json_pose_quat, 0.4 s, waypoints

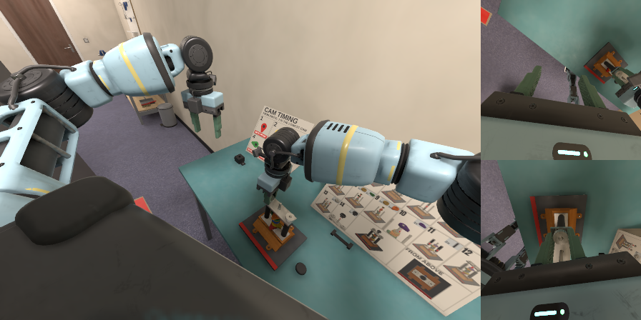R 423 99 164, -1 1 -100, 97 -24 -1, 26. L 449 343 334, 0 0 -100, 1 -100 0, 70. Base. Camera 94 39 597, 68 35 -65, 46 -89 0
{"right": {"position": [0.423, 0.099, 0.164], "rotation": [0.005, -0.789, -0.615, 0.000], "gripper": 0.026}, "left": {"position": [0.449, 0.343, 0.334], "rotation": [0.002, 1.000, 0.004, 0.001], "gripper": 0.070}, "base": [0.000, 0.000, 0.000]}

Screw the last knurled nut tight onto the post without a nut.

{"right": {"position": [0.424, 0.099, 0.163], "rotation": [0.002, -0.984, -0.178, 0.003], "gripper": 0.020}}
